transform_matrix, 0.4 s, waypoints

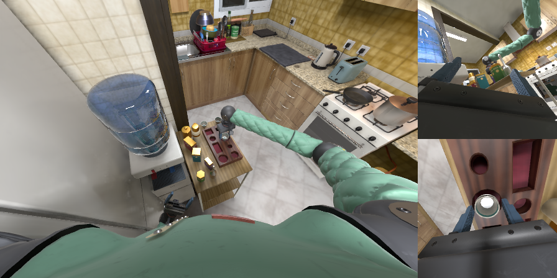R 700 -160 65, 0 0 -100, -36 93 0, 62. L 328 128 16, 41 -54 73, -18 -84 -52, 110. Base. Head -4 54. Camera 130 -8 831, 58 -4 -81, -7 -100 0
right matrix: -0.934 -0.359 -0.001 0.700 -0.359 0.934 -0.001 -0.160 0.001 -0.001 -1.000 0.065; gripper: 0.062
left matrix: -0.893 -0.184 0.411 0.328 -0.077 -0.837 -0.542 0.128 0.444 -0.516 0.733 0.016; gripper: 0.110
base: 0.000 0.000 0.000
head: -0.073 0.944

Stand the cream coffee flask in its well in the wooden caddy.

right matrix: -0.931 -0.366 0.000 0.703 -0.366 0.931 -0.001 -0.057 0.000 -0.001 -1.000 0.184
left matrix: -0.893 -0.184 0.412 0.328 -0.077 -0.837 -0.542 0.128 0.444 -0.515 0.733 0.016
head: -0.071 0.942
